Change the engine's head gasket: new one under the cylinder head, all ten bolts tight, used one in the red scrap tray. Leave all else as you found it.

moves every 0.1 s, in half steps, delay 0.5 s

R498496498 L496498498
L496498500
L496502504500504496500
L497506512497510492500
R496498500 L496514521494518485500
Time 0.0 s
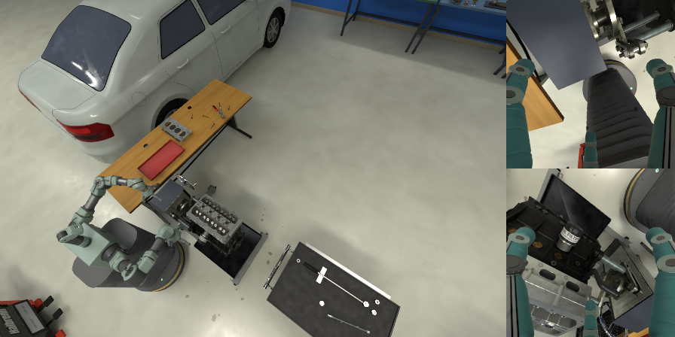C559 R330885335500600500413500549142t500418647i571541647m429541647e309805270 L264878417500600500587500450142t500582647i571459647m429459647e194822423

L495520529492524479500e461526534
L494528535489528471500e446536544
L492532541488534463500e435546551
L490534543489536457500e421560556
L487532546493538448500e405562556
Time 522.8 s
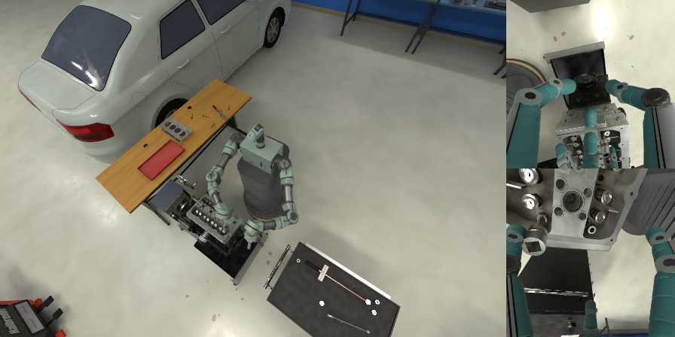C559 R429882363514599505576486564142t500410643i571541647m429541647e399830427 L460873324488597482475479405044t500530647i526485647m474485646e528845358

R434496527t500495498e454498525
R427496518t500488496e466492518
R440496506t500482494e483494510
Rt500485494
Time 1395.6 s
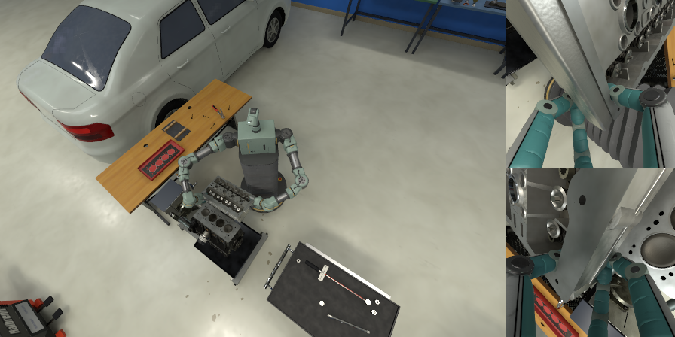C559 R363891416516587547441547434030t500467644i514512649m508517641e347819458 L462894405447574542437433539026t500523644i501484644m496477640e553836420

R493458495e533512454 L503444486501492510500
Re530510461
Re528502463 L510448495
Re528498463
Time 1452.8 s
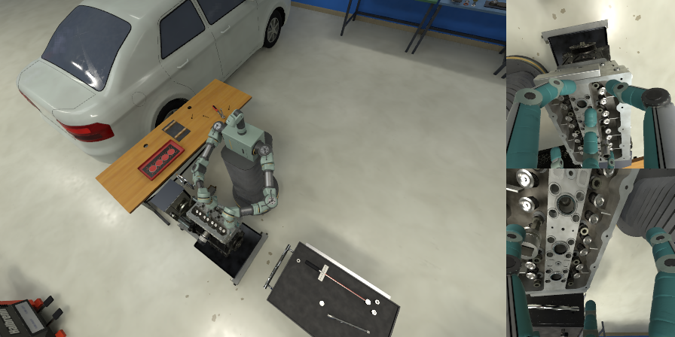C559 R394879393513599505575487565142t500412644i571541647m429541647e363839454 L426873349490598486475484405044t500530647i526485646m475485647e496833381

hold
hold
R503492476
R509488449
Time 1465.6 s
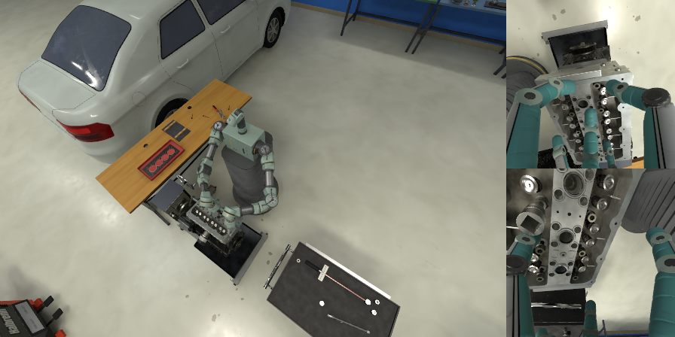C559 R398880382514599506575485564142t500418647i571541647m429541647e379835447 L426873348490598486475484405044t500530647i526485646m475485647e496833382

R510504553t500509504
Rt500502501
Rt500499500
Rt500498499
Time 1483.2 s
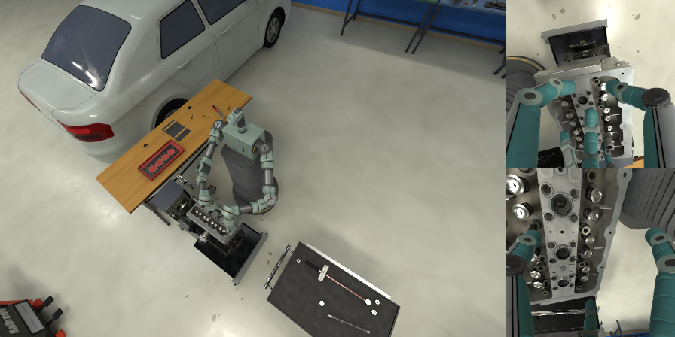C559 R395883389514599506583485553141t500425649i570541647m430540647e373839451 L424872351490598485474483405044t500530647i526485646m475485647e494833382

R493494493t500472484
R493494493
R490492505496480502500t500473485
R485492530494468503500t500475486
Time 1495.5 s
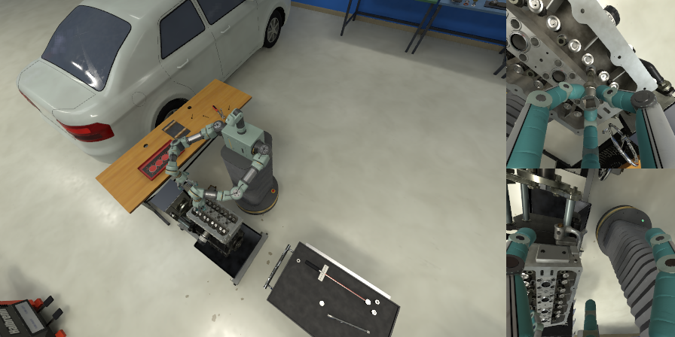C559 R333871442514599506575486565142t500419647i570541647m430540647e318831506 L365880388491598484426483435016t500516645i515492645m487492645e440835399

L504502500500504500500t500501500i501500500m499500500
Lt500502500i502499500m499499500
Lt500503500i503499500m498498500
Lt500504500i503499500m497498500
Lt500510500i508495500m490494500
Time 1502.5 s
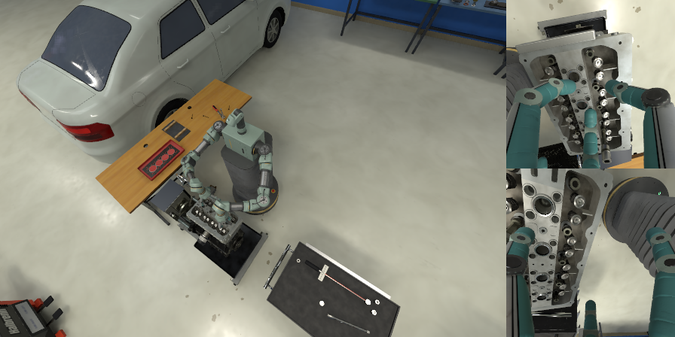C559 R380879410514599506575486565142t500418647i571541647m429541647e342836469 L410873360490598485475483405044t500530646i526485647m474485646e483831382

R519488436
R515488434
R497490436t500487495 L502500500
R484496478t500486494
R481500530t500495498
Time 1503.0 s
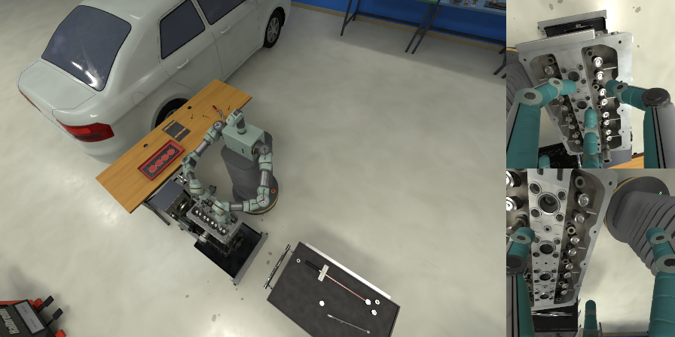C559 R380878405514599506575485564142t500419647i571541647m429541647e347835465 L409872360490598485475483405044t500530646i526485647m474485646e483831382

R475502567t500501500e442524544
R474502575
R488506574t500505502
R507508566t500510504
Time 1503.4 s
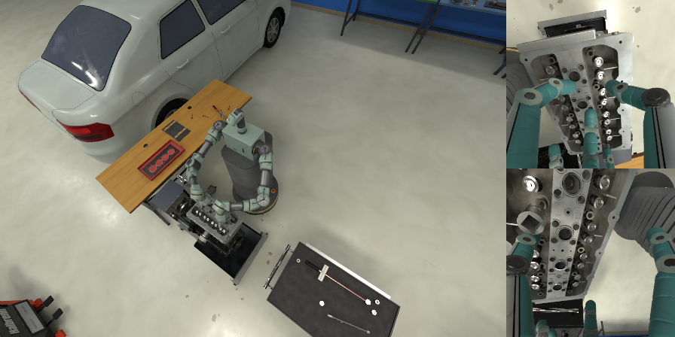C559 R382876395514599506575485564142t500420648i571541647m429541647e355833458 L410872360490598485475483405044t500530646i526485647m474485646e483831382

R518502522t500508503
R519496472t500501501
R522492441t500499500
R524492437
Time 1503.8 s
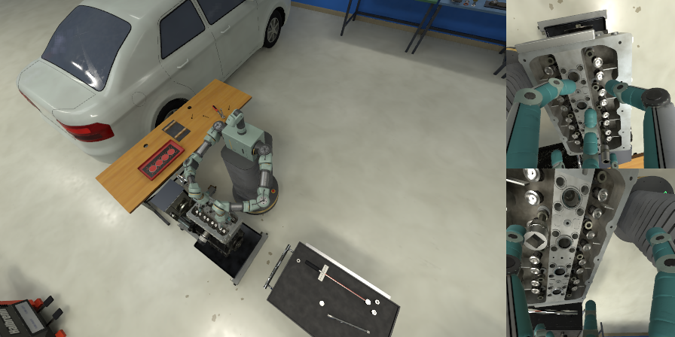C559 R377877403513599505575487565142t500411643i571541647m429541647e346835466 L409873360490598485475483405044t500530646i526485647m474485646e483831382

R513488434t500493497
R495488436t500486495
R480494478t500486495
R479500530t500496498
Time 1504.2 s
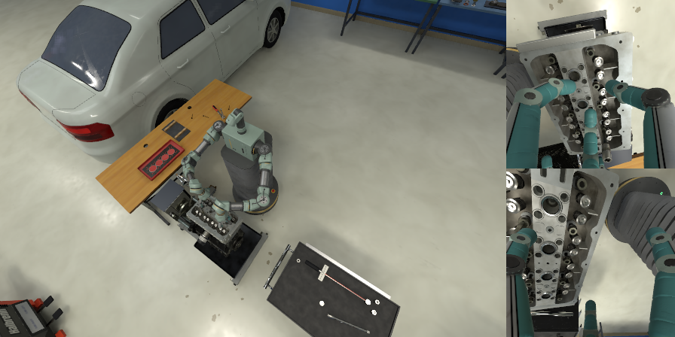C559 R379878407514599505575486565142t500420647i571541647m429541647e345836467 L410872360490598485475483405044t500530646i526485647m474485646e483831382

R475502565t500501501
R475502573t500503501
R489504571t500505502
R507508568t500510504e464524536
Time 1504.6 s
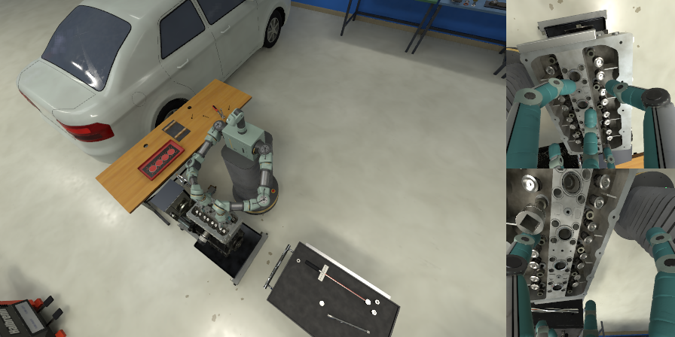C559 R382877395514599506575485564142t500420647i571541647m429541647e356833458 L410873360490598485475483405044t500530646i526485647m474485646e483831382

R519502524t500508503
R517496474t500502501
R520492440t500499500
R521492435
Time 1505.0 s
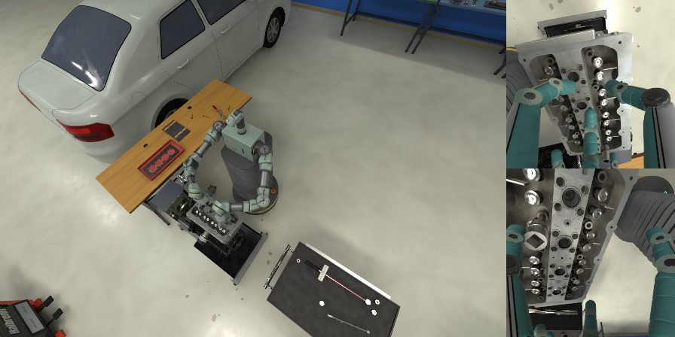C559 R378877401513599505575487565142t500410643i571541647m429541647e348834464 L409873360490598485475483405044t500530646i526485647m474485646e483831382

R513488434t500493497
R497488436t500486495
R482494478t500486495
R481500528t500495498
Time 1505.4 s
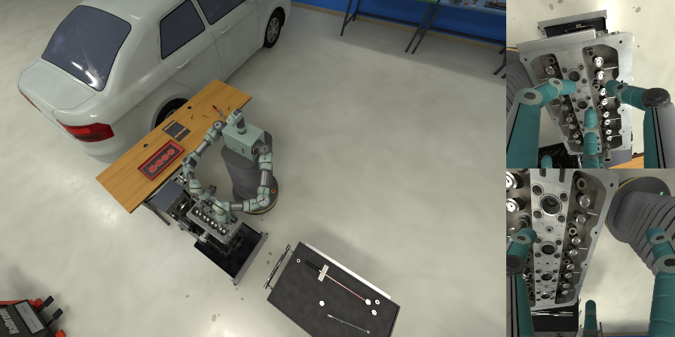C559 R379878407514599505575486565142t500420647i571541647m429541647e345837467 L410872360490598485475483405044t500530646i526485647m474485646e483831382

R473502565t500501501
R475502573t500503501
R488506574
R509508567t500509504
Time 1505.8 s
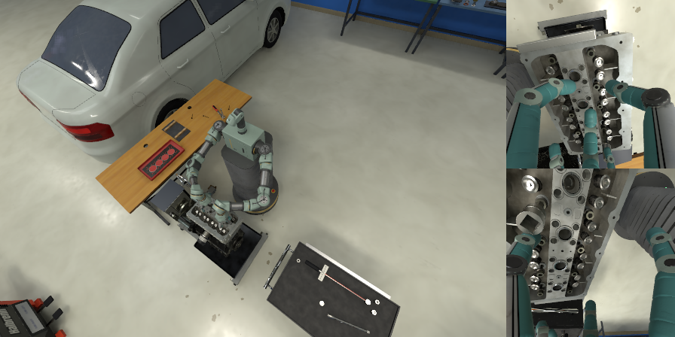C559 R382877394514599507575485564142t500418647i571541647m429541647e357833457 L410873360490598486475483405044t500530646i526485647m474485646e483831382

R519502524t500508503
R519496472t500502501
R520492440t500499500
R521490435t500498499
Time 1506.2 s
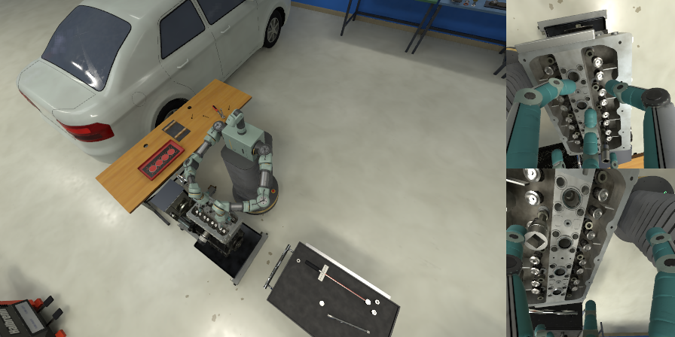C559 R377877403513599505575487565142t500411644i571541647m429541647e346836466 L409873360490598485475483405044t500530646i526485647m474485646e483831382

R513488434t500492497
R495488436t500486495e566488455
R482496478t500486495e523500486
R479500530t500496498e476516519
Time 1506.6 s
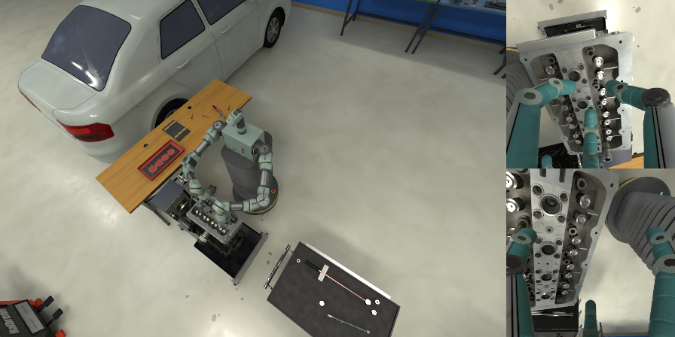C559 R379878407514599505575486565142t500420647i571541647m429541647e345836467 L410872360490598485475483405044t500530646i526485647m474485646e483831382

R475502567t500501501
R473502573t500503501
R487504572t500505502
R507508568t500510504
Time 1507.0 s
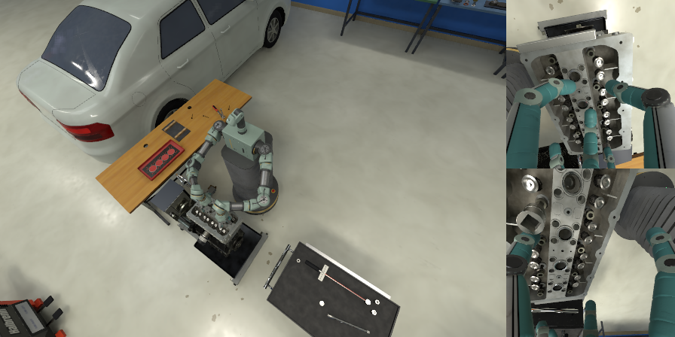C559 R382877395514599506575485564142t500420647i571541647m429541647e356833458 L410873360490598485475483405044t500530646i526485647m474485646e483831382

R519502524t500508503
R519496474t500502501
R520490440t500499500
R521490435t500498499
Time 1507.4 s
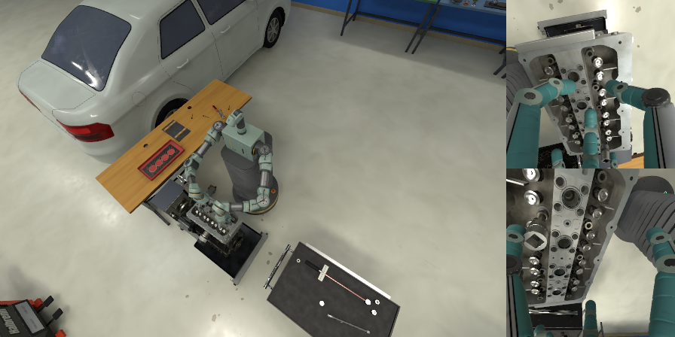C559 R377878402513599505575487565142t500411644i571541647m429541647e346836466 L409873360490598485475483405044t500530646i526485647m474485646e483831382

R513488434t500493497
R497490436t500486495
R482496478t500486495
R479500528t500495499
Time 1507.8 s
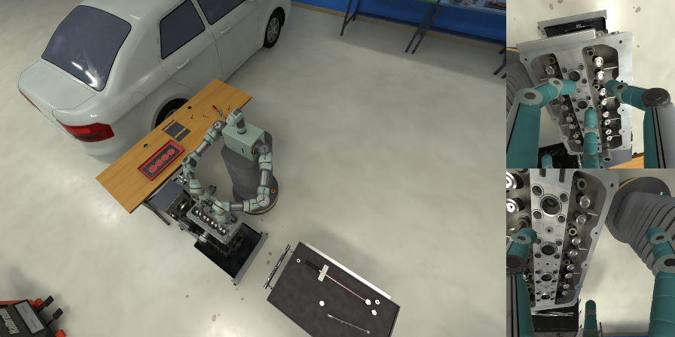C559 R379878407514599505575486565142t500420647i571541647m429541647e345837467 L410872360490598485475483405044t500530646i526485647m474485646e483831382

R473502565t500501501
R475502573t500503501
R490504573t500505502
R507510572t500509504e462526538
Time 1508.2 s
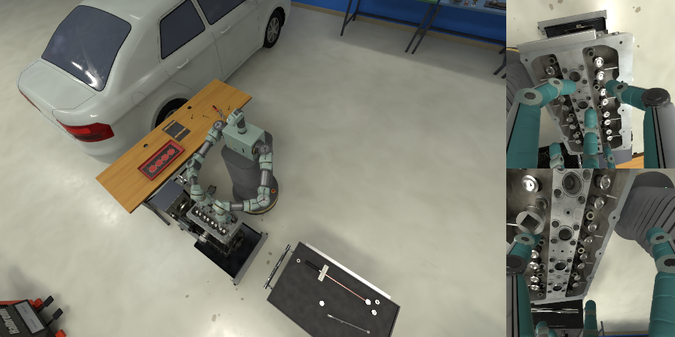C559 R382877394514599507575485564142t500418646i571541647m429541647e357833457 L410873360490598486475483405044t500530646i526485647m474485646e483831382

R513506551t500508503e478520524
Rt500502501
R503498508t500499500
Rt500498499
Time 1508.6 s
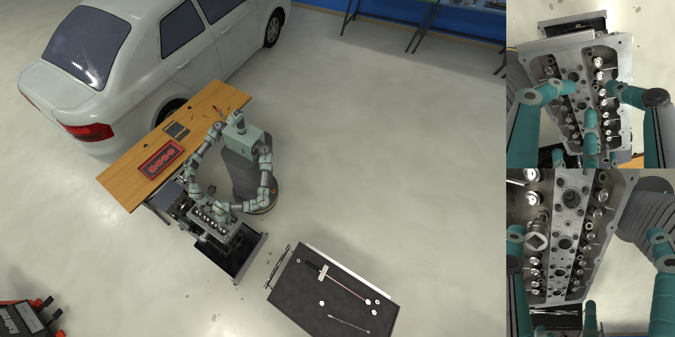C559 R377878402513599505575487565142t500411644i571541647m429541647e346836466 L409873360490598485475483405044t500530646i526485647m474485646e483831382

hold
R500496498
R505492475
R511490451
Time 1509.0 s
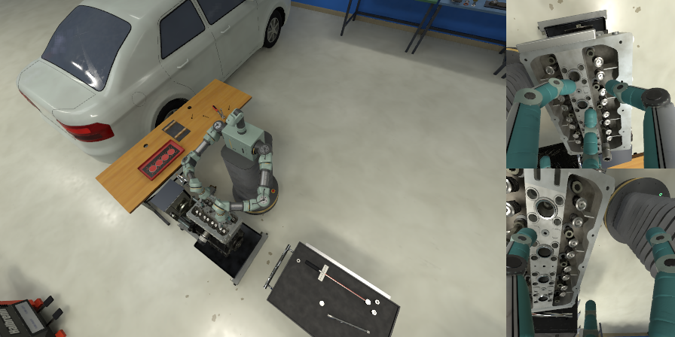C559 R379879410514599505575486565142t500420648i571541647m429541647e343838469 L410872360490598485475483405044t500530646i526485647m474485646e483831382

R517488436
R519490436
R513488432
R497490436t500486495
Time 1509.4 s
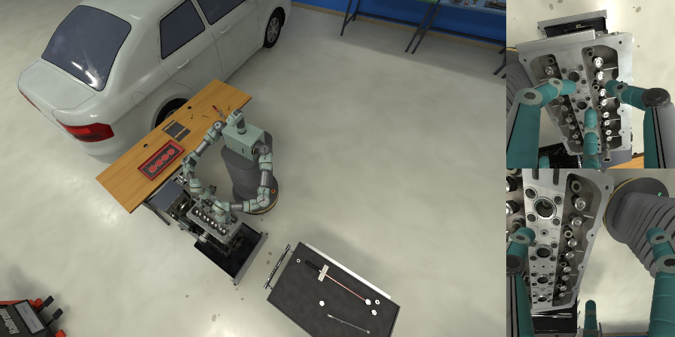C559 R379879410514599506575486565142t500418647i571541647m429541647e343838469 L410873360490598486475483405044t500530646i526485647m474485646e483831382

R482496478t500485495
R479500530t500495498
R475502567t500501500
R476502575t500503501
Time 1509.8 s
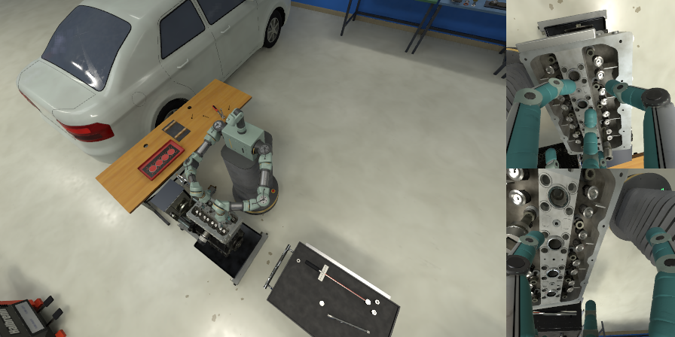C559 R381878402515599506576485563140t500430651i571541647m429541647e350836463 L410872361490598485475483405044t500530646i526485647m474485646e483831382

R490504573
R507508566t500509504
R518504522t500508503
R517496472t500502501
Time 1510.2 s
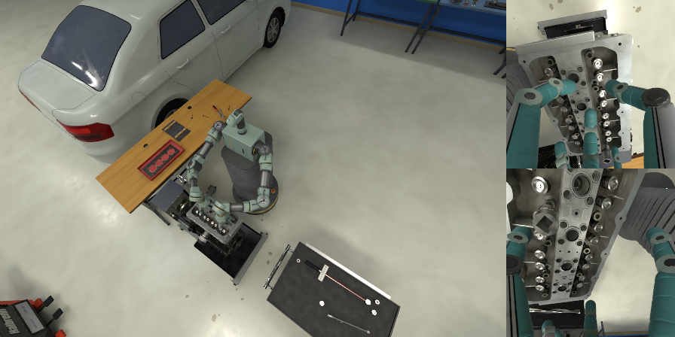C559 R381878395514599507575485564142t500415645i571541647m429541647e355834459 L410873359490598486475484404044t500530646i526485647m474485646e483831382

R520492440t500499500e561496449
R521490435e569494447
R513488434
R497490436t500485495
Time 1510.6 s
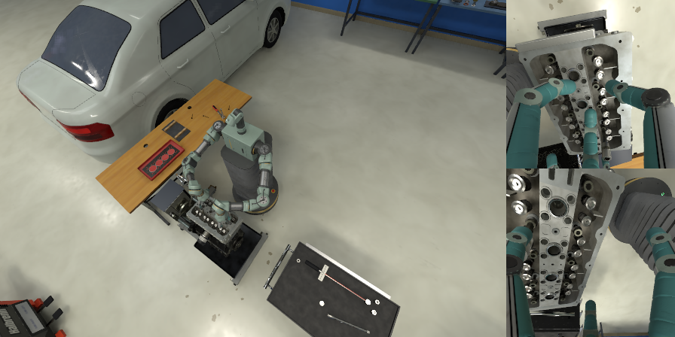C559 R378879407514599505575486565142t500417646i571541647m429541647e344837468 L410872360490598485475483405044t500530646i526485647m474485646e483831382

R482496478t500486495
R481502530t500495498
R475502565t500501500
R473502573t500503501
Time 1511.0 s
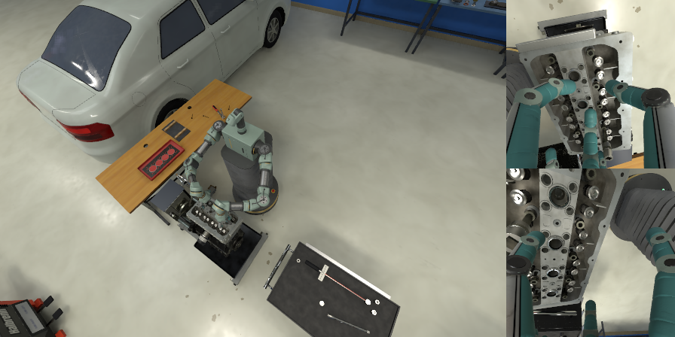C559 R382878402515599506576485564140t500430651i571541647m429541647e350837463 L410872360490598485475483405044t500530646i526485647m474485646e483831382

R490504573t500505502
R507508568t500510504
R519502524t500508503
R517496472t500502501
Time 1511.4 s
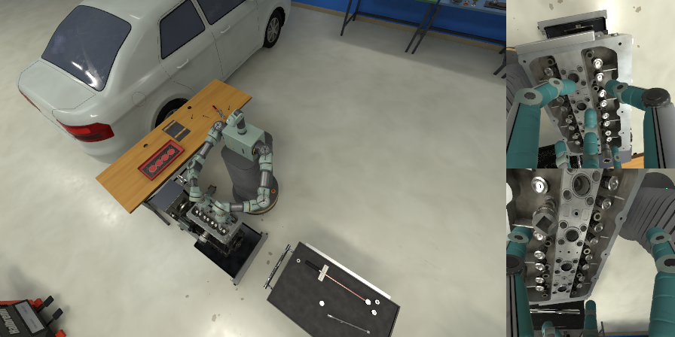C559 R381878395514599507575485565142t500415646i571541647m429541647e355835459 L410873359490598486475484404044t500530646i526485647m474485646e483831382

R520490440t500499500
R521490433t500498499
R513488434t500492497
R497490436t500485495
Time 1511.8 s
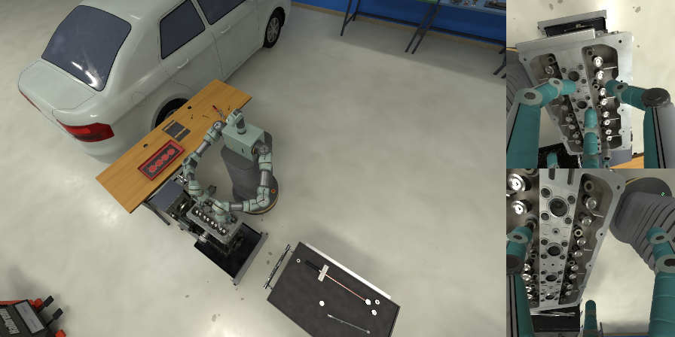C559 R378879407514599505575486565142t500417646i571541647m429541647e344838468 L409872360490598485475483405044t500530646i526485647m474485646e483831382

R482496480t500486495
R479500530t500496498e474516521
R475502567t500501500
R473502573t500503501
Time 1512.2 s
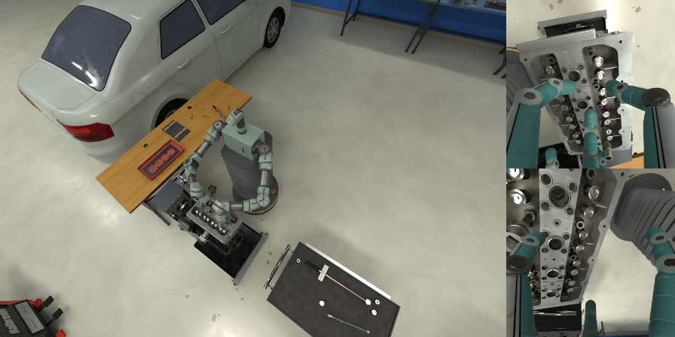C559 R382878402514599506576485564140t500430651i571541647m429541647e350836463 L410872360490598485475483405044t500530646i526485647m474485646e483831382

R489504571t500505502 L501494506
R507510568t500510504
R519502524t500508503
R517496474t500501501
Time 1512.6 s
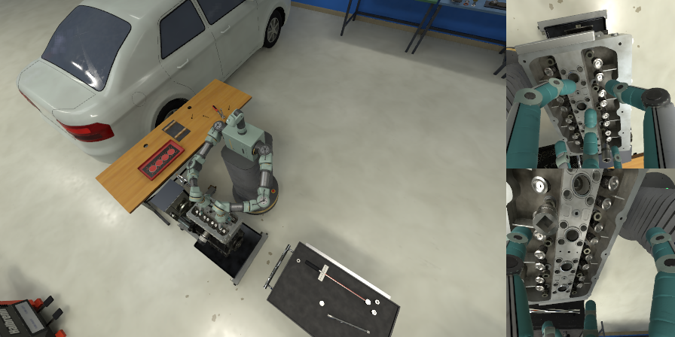C559 R380878397514599506575486565142t500415645i571541647m429541647e352836461 L410873359490598486475484404044t500530646i526485647m474485646e483831382

R520490440
R521490435
R513488434t500493497
R497490436t500486495
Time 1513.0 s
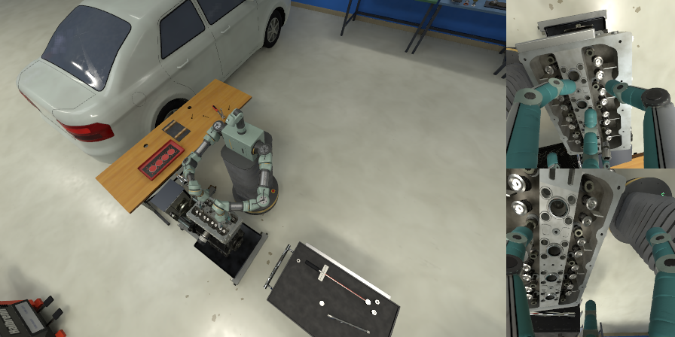C559 R378879408514599505575486565142t500419647i571541647m429541647e344838468 L410872360490598485475483405044t500530646i526485647m474485646e483831382

R482496478t500486495
R479500528t500495498
R475502565t500501500e444526542
R475502573
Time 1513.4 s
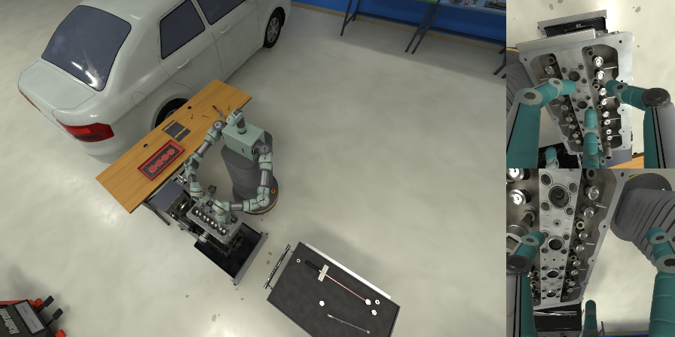C559 R381878402514599506576485564140t500430651i571541647m429541647e351837463 L410872360490598485475483405044t500530646i526485647m474485646e483831382

R490506573t500504502
R507508568t500509504
R519502524t500508504
R517496474t500502501
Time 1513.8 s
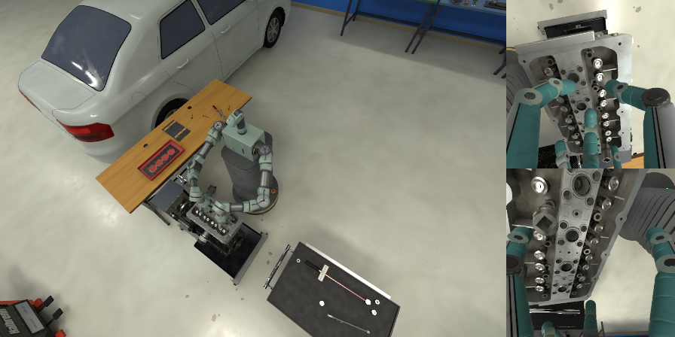C559 R380878395514599507575485564142t500415646i571541647m429541647e355835459 L410873359490598486475484404044t500530646i526485647m474485646e483831382

R520492440
R521490435t500498499
R513486434t500493497
R495488436t500486495
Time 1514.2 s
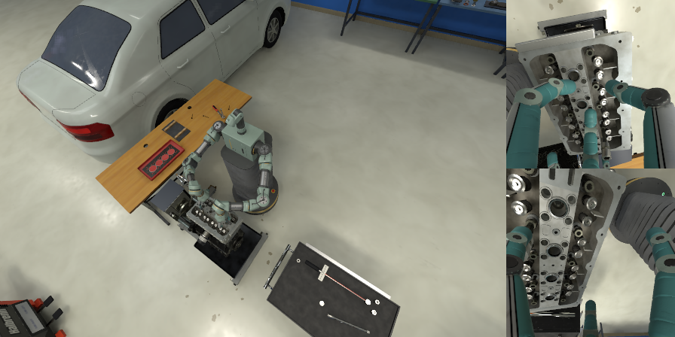C559 R378879408513599505575486565142t500418647i571541647m429541647e344839468 L410872360490598485475483405044t500530646i526485647m474485646e483831382

R482496478t500486495
R481500528t500495498
R475502565t500501500
R476502575t500503501
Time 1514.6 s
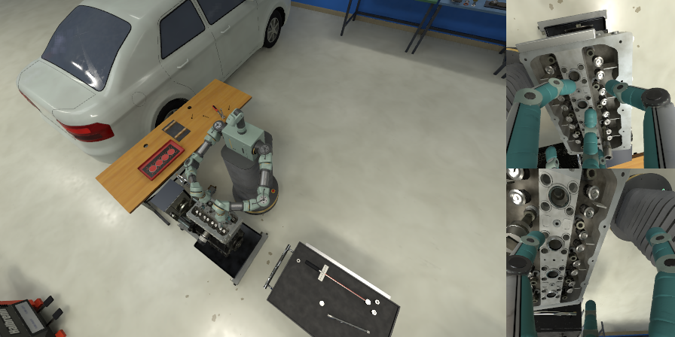C559 R382879402514599506576485564140t500430651i571541647m429541647e351837462 L410872360490598485475483405044t500530646i526485647m474485646e483831382

R490506573t500504502
R507510572t500509504e460524540
R513506551t500508503e478520524
Rt500502501
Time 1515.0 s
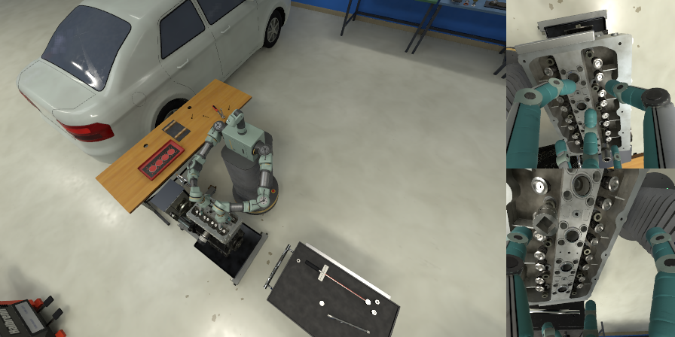C559 R380878396514599506575486565142t500415645i571541647m429541647e352836461 L410873359490598486475484404044t500530646i526485647m474485646e483831382

Rt500499500
hold
hold
R505494475
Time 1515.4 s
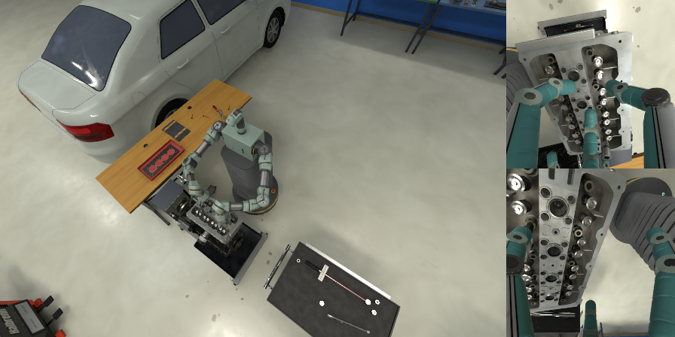C559 R378879407514599505575486565142t500417646i571541647m429541647e345838468 L409872360490598485475483405044t500530646i526485647m474485646e483831382

R511490451
R519488434
R521490435
R515490434t500494497
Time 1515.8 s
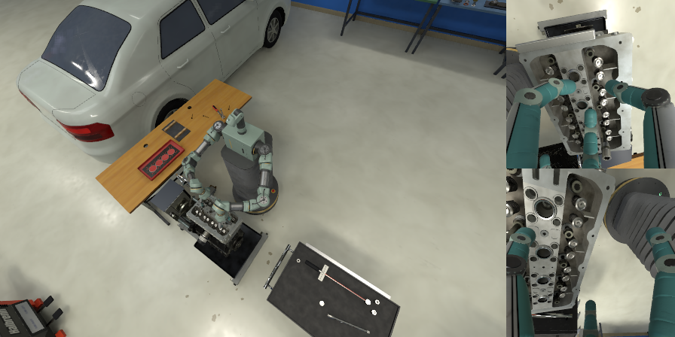C559 R379880410514599506575486565142t500418647i571541647m429541647e343840469 L410873360490598485475483405044t500530646i526485647m474485646e483831382

R497490436t500487495
R482496478t500487495
R479500528t500496499
R475502565t500501500
